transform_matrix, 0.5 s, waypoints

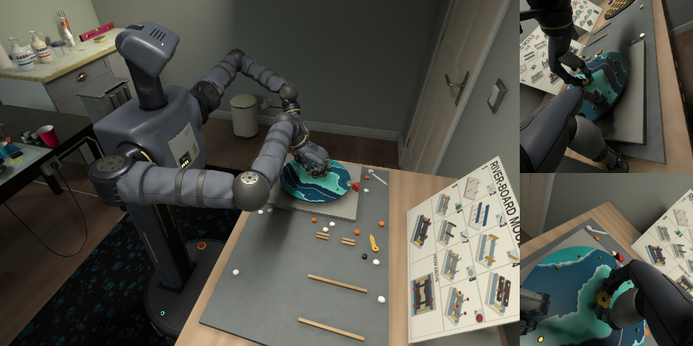R 504 179 75, 0 0 -100, 99 12 0, 21, tips 15 29 124, 24 64 126, 6 65 125, -10 43 56, -22 42 51. L 400 300 63, 6 -8 -99, -52 85 -10, 96, tips 15 12 123, 24 -105 125, 6 -108 125, -10 -40 66, -21 -39 60. Base. Camera 609 -623 742, -28 72 -64, 95 32 -5
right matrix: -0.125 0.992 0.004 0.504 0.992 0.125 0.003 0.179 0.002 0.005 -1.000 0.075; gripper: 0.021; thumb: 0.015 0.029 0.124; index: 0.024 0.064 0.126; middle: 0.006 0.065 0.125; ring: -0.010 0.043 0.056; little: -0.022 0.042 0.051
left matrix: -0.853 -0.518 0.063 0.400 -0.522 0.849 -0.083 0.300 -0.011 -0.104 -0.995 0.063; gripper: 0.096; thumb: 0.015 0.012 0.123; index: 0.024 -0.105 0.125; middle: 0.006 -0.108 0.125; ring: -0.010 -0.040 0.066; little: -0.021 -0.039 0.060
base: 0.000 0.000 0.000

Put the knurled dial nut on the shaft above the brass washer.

right matrix: -0.004 1.000 -0.001 0.504 1.000 0.004 -0.004 0.179 -0.004 -0.001 -1.000 0.074; gripper: 0.028; thumb: 0.016 0.025 0.124; index: 0.024 0.069 0.126; middle: 0.006 0.070 0.125; ring: -0.010 0.043 0.057; little: -0.022 0.041 0.052
left matrix: -0.854 -0.517 0.053 0.399 -0.520 0.851 -0.074 0.300 -0.006 -0.091 -0.996 0.059; index: 0.024 -0.106 0.125; middle: 0.005 -0.105 0.126; ring: -0.010 -0.040 0.065
